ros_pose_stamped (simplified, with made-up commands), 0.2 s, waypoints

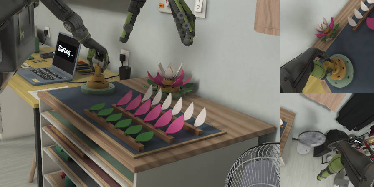R 422 -379 386, 0 -1 -100, 100 0 0, 96, tips 15 -12 123, 21 106 124, 4 106 125, -13 107 122, -28 104 102. L 289 514 107, -1 0 -100, -99 -15 1, 23, tips 15 -25 124, 24 -64 126, 5 -63 126, -11 -43 56, -22 -42 51. Base. Camera 334 -1085 493, 9 95 -29, 100 -8 4
right_pose: {position: {x: 0.4216, y: -0.3793, z: 0.3865}, orientation: {x: 0.707, y: 0.707, z: -0.002, w: 0.003}}
right_gripper: {position: 0.0960}
right_thumb: {thumb_x: 0.0149, thumb_y: -0.0120, thumb_z: 0.1231}
right_index: {index_x: 0.0211, index_y: 0.1056, index_z: 0.1242}
right_middle: {middle_x: 0.0039, middle_y: 0.1063, middle_z: 0.1253}
right_ring: {ring_x: -0.0125, ring_y: 0.1067, ring_z: 0.1216}
right_little: {little_x: -0.0282, little_y: 0.1044, little_z: 0.1022}
left_pose: {position: {x: 0.2886, y: 0.5141, z: 0.1071}, orientation: {x: 0.757, y: -0.653, z: -0.004, w: 0.001}}
left_gripper: {position: 0.0233}
left_thumb: {thumb_x: 0.0153, thumb_y: -0.0252, thumb_z: 0.1242}
left_index: {index_x: 0.0238, index_y: -0.0642, index_z: 0.1256}
left_middle: {middle_x: 0.0054, middle_y: -0.0629, middle_z: 0.1256}
left_ring: {ring_x: -0.0105, ring_y: -0.0431, ring_z: 0.0556}
left_little: {little_x: -0.0222, little_y: -0.0422, little_z: 0.0510}
base: {forward: 0.0000, left: 0.0000, turn_left: 0.000}

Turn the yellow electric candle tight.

right_pose: {position: {x: 0.4212, y: -0.3785, z: 0.3868}, orientation: {x: 0.707, y: 0.707, z: -0.002, w: 0.004}}
left_pose: {position: {x: 0.2860, y: 0.5143, z: 0.1052}, orientation: {x: 0.816, y: -0.577, z: -0.009, w: 0.006}}
left_gripper: {position: 0.0406}
left_thumb: {thumb_x: 0.0153, thumb_y: -0.0192, thumb_z: 0.1242}
left_index: {index_x: 0.0238, index_y: -0.0752, index_z: 0.1246}
left_middle: {middle_x: 0.0054, middle_y: -0.0759, middle_z: 0.1246}
left_ring: {ring_x: -0.0105, ring_y: -0.0411, ring_z: 0.0596}
left_little: {little_x: -0.0212, little_y: -0.0402, little_z: 0.0540}
base: {forward: -0.0001, left: 0.0001, turn_left: 0.000}
